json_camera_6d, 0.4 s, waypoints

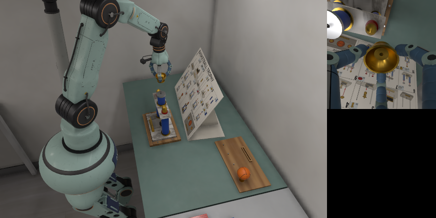R -14 -174 1295, 5 74 67, 6 -68 73, 50, tips 0 -34 146, 29 16 146, -28 16 146. Base. Camera 1010, -4 -75 -66
{"arm": {"position": [-0.014, -0.174, 1.295], "rotation": [-0.997, -0.005, 0.073, 0.057, -0.676, 0.734], "gripper": 0.050, "thumb": [0.000, -0.034, 0.146], "index": [0.029, 0.016, 0.146], "middle": [-0.028, 0.016, 0.146]}, "base": [0.000, 0.000, 0.000]}

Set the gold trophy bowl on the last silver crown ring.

{"arm": {"position": [0.003, -0.142, 1.192], "rotation": [-0.997, -0.010, 0.077, 0.064, -0.668, 0.742], "gripper": 0.035, "thumb": [0.000, -0.026, 0.144], "index": [0.018, 0.011, 0.143], "middle": [-0.018, 0.010, 0.143]}, "base": [0.000, 0.000, 0.000]}
